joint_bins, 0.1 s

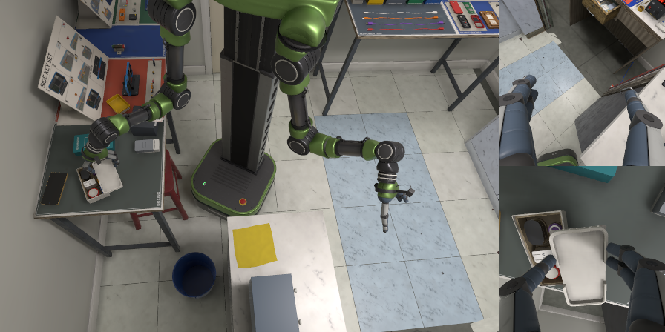R joints 15 3 109 -15 -74 -159, 513 -364 79, 1 -2 -100, -81 59 -2, 74, tips 0 -47 145, 12 44 147, -12 44 147. L joints 82 12 118 46 -91 89, 252 739 246, 20 61 -77, 97 -23 7, 126, tips 0 75 145, 12 -74 147, -12 -74 147. Torso joints 680. Base. Camera 856 377 1332, -44 -14 -89, -43 90 6

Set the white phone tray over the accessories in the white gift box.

132 133 120 129 133 125 119 128 128 128 128 128 128 128 128 128 128 128 128 128 128 128 255 128 128 128 128 128 128 128 128 128 128 128 128 128
